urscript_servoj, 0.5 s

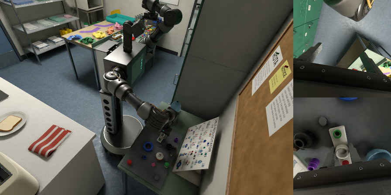R joints 88 27 -123 104 -57 -9 87, 467 -221 776, 0 0 -100, -98 22 0, 35. L joints 140 -10 15 127 82 81 -162, 75 380 1361, -6 14 -99, -99 -12 4, 110. Torso joints 731. Base. Camera 484 -893 1807, -19 69 -69, 93 35 9
servoj([1.5409, 0.4780, -2.1451, 1.8225, -1.0004, -0.1647, 1.5239]) # right
rq_move(174) # right
servoj([2.4359, -0.1794, 0.2652, 2.2144, 1.4396, 1.4108, -2.8351]) # left
rq_move(0) # left
set_torso([0.731])
set_base([0.000, 0.000, 0.0000])

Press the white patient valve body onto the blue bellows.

servoj([1.6483, 0.4109, -2.0620, 1.8935, -1.1072, -0.0746, 1.6599]) # right
rq_move(255) # right
servoj([2.4356, -0.1775, 0.2670, 2.2145, 1.4396, 1.4089, -2.8346]) # left
set_base([0.000, 0.000, 0.0004])
